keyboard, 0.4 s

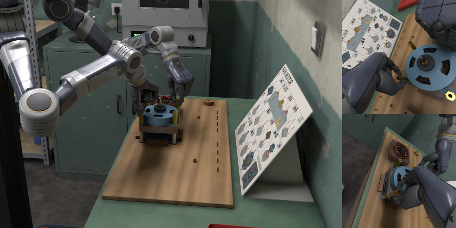R -90 514 1236, 0 100 0, 38 0 93, 4, tips 15 33 124, 16 60 125, 6 44 67, -10 40 59, -22 40 53. L 30 516 1333, 0 100 1, -61 -1 79, 5, tips 14 -33 124, 15 -61 125, 6 -45 63, -10 -41 56, -22 -41 51. Base. Camera 643, 1 39 92, 100 -2 0

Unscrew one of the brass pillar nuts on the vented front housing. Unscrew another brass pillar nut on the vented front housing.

R> e45 thumb 0 -1 0 index -1 1 0 middle 0 0 2 ring 0 -1 2 little 0 0 1 L> d1 w1 e45 thumb 0 1 0 index 0 -1 0 middle 0 1 7 ring 0 1 6 little -1 1 5
